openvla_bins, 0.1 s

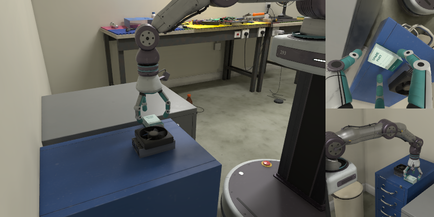R -39 16 744, 2 91 41, 41 37 -83, 78, tips 0 -46 123, 40 23 123, -40 23 123. Camera 983, -2 -91 -41

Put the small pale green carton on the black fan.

127 132 130 128 128 128 169 128 128 128 128 128 128 128 128 128
